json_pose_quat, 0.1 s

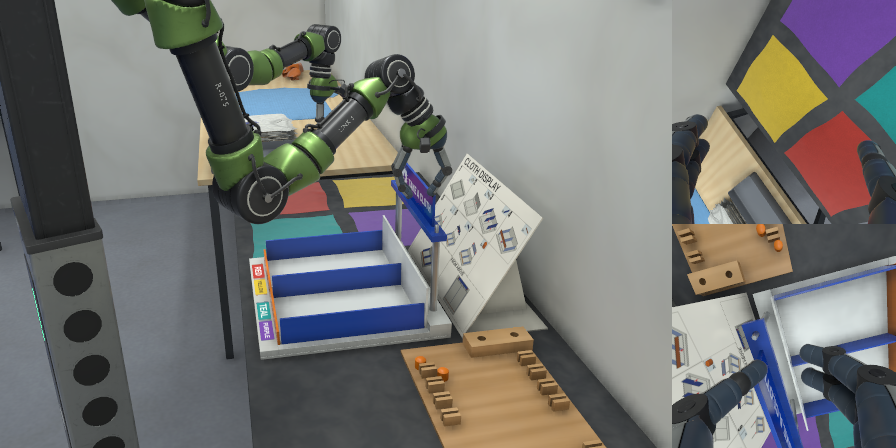R 544 -194 315, -3 2 -100, -88 48 3, 29, tips 0 -24 145, 12 22 146, -12 22 146. L 714 438 294, 47 15 -87, -82 -27 -50, 126, tips 0 75 145, 12 -74 147, -12 -74 147. Base. Camera -207 -1196 795, 44 80 -41, 87 -49 -2
{"right": {"position": [0.544, -0.194, 0.315], "rotation": [0.008, 0.509, -0.861, -0.014], "gripper": 0.029, "thumb": [0.000, -0.024, 0.145], "index": [0.012, 0.022, 0.146], "middle": [-0.012, 0.022, 0.146]}, "left": {"position": [0.714, 0.438, 0.294], "rotation": [0.209, -0.782, 0.567, -0.152], "gripper": 0.126, "thumb": [0.000, 0.075, 0.145], "index": [0.012, -0.074, 0.147], "middle": [-0.012, -0.074, 0.147]}, "base": [0.000, 0.000, 0.000]}

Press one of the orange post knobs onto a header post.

{"right": {"position": [0.512, -0.241, 0.300], "rotation": [0.008, 0.481, -0.877, -0.004], "index": [0.012, 0.023, 0.146]}}
